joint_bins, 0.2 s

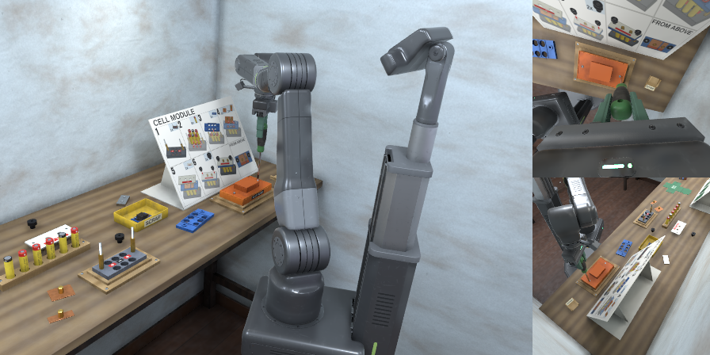R joints 61 30 62 0 88 123, 260 -496 1037, 0 0 -100, -8 -100 0, 31. Torso joints 342. Base. Camera 15 1059 1587, 12 -90 -41, -98 -17 8

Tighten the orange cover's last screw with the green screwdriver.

127 128 128 128 128 51 50 128 128 128 128
